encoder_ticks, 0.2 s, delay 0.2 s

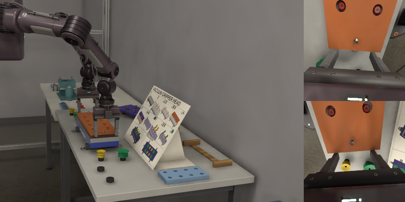R joints 86 43 -124 91 -54 -4 48, 462 -262 93, -1 -3 -100, 100 0 -1, 80. L joints 85 25 -123 88 -56 -4 63, 462 137 93, 0 2 -100, -100 0 0, 80. Torso joints 927. Base. Camera 55 -1856 640, 35 91 -23, 94 -35 4
3028,2538,635,3078,1430,2001,2589,80,3021,2331,643,3049,1415,2006,2768,80,927,0,0,2048

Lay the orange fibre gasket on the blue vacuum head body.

3028,2538,636,3077,1429,2002,2589,80,3017,2334,651,3048,1409,2003,2765,80,927,0,0,2048
